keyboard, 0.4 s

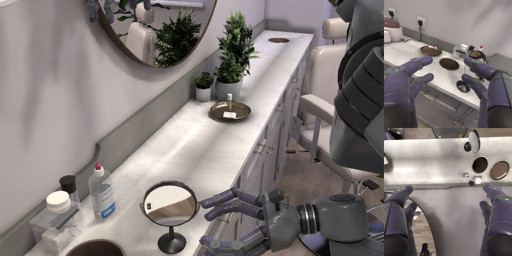R -174 165 946, 0 100 0, -39 0 -92, 151, tips 22 -87 176, 22 87 176, -22 87 176, -22 -87 176. L 34 538 578, -98 19 8, 4 -21 98, 68, tips 22 44 176, 22 -44 176, -22 -44 176, -22 44 176. Camera 706, 0 47 88, 100 1 0

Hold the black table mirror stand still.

L> d33 f60 w17 k10 e1 l12
